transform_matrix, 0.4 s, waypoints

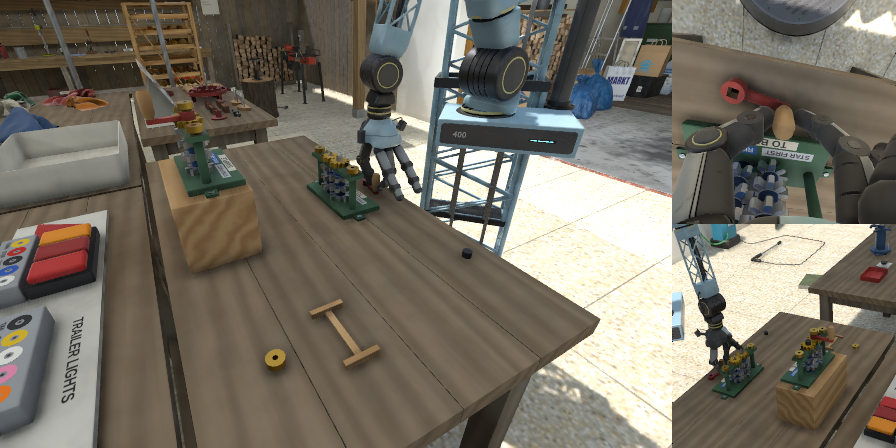R 320 -253 40, 0 0 -100, 54 84 0, 20, tips 0 -23 176, 30 124 157, 0 20 179, -30 121 160. Base. Camera 1179 -36 436, -79 -31 -52, -36 93 -2
matrix: -0.839 0.543 -0.001 0.320 0.543 0.839 -0.002 -0.253 0.000 -0.003 -1.000 0.040; gripper: 0.020; thumb: 0.000 -0.023 0.176; index: 0.030 0.124 0.157; middle: 0.000 0.020 0.179; ring: -0.030 0.121 0.160
base: 0.000 0.000 0.000

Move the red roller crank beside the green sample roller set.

matrix: -0.839 0.543 -0.001 0.320 0.543 0.839 -0.002 -0.253 0.000 -0.003 -1.000 0.046; gripper: 0.001; thumb: 0.000 0.001 0.166; index: 0.030 0.112 0.167; middle: 0.000 -0.015 0.160; ring: -0.030 0.111 0.168
